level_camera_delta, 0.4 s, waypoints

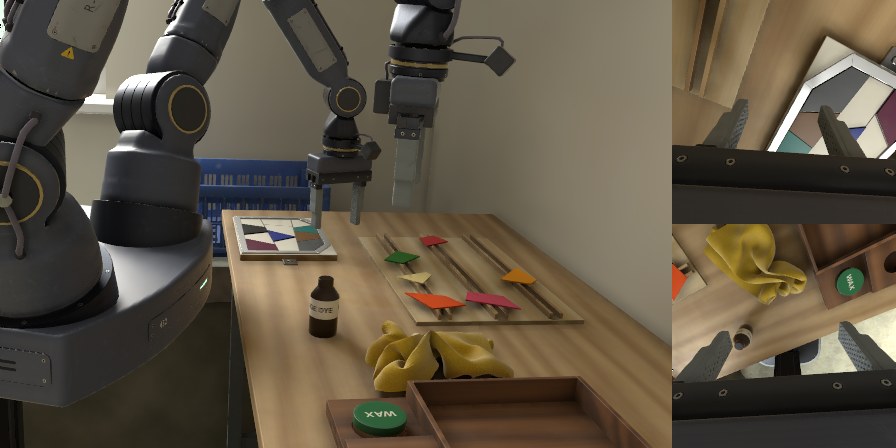R 95 198 862, 0 100 0, -17 0 -99, 110. L 27 391 1371, 0 100 0, -86 0 -51, 72. Base. Camera 1244, 2 28 96, 100 -7 0

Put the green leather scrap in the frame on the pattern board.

R499500500500500500500 L588503429500435501500 B500500500
